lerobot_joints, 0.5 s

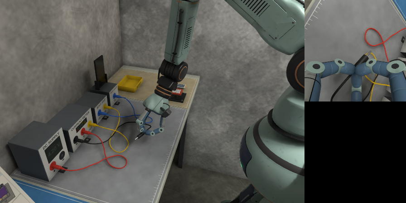R joints 20 45 123 -90 -35 69, 431 -17 69, 29 48 -83, 95 -3 31, 2, tips 0 -9 132, 8 4 129, -7 7 133. Torso joints 316. Base. Camera 210 597 625, 25 -80 -54, -95 -30 0
{"j1.pos": 19.9, "j2.pos": 45.3, "j3.pos": 122.9, "j4.pos": -89.6, "j5.pos": -34.6, "j6.pos": 69.2, "grip.pos": 2, "thumb_x.pos": 0.0, "thumb_y.pos": -8.8, "thumb_z.pos": 132.3, "index_x.pos": 7.7, "index_y.pos": 4.2, "index_z.pos": 128.9, "middle_x.pos": -7.1, "middle_y.pos": 6.8, "middle_z.pos": 132.9, "t1.pos": 315.6, "forward.pos": 0.0, "left.pos": 0.0, "turn_left.pos": 0.0}

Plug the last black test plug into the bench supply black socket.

{"j1.pos": 3.4, "j2.pos": 42.0, "j3.pos": 128.1, "j4.pos": -39.4, "j5.pos": -29.0, "j6.pos": 54.8, "grip.pos": 0, "thumb_x.pos": 0.0, "thumb_y.pos": -4.9, "thumb_z.pos": 129.6, "index_x.pos": 7.8, "index_y.pos": 4.9, "index_z.pos": 129.6, "middle_x.pos": -1.4, "middle_y.pos": 0.8, "middle_z.pos": 127.8, "t1.pos": 315.6, "forward.pos": 0.2, "left.pos": -0.1, "turn_left.pos": 0.0}
